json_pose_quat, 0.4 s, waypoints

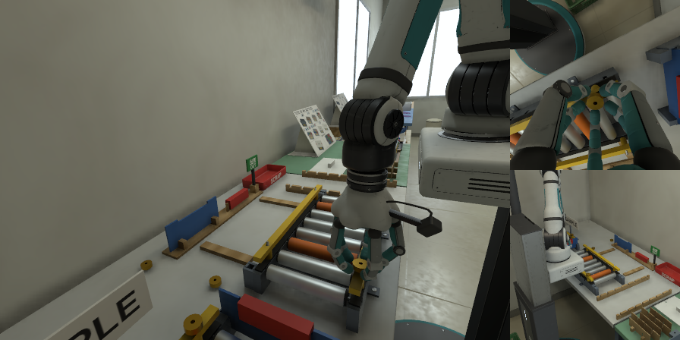R 243 329 106, 0 0 -100, 98 18 0, 33, tips 0 -24 147, 24 -8 147, 14 20 147, -14 20 147, -23 -8 146. Base. Camera 192 740 421, 51 -80 -31, -85 -51 -8
{"arm": {"position": [0.243, 0.329, 0.106], "rotation": [0.002, -0.642, -0.767, 0.000], "gripper": 0.033, "thumb": [0.000, -0.024, 0.147], "index": [0.024, -0.008, 0.147], "middle": [0.014, 0.020, 0.147], "ring": [-0.014, 0.020, 0.147], "little": [-0.023, -0.008, 0.146]}, "base": [0.000, 0.000, 0.000]}

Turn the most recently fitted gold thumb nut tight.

{"arm": {"rotation": [0.001, -0.264, -0.965, -0.003], "middle": [0.015, 0.020, 0.147], "ring": [-0.014, 0.019, 0.146]}}
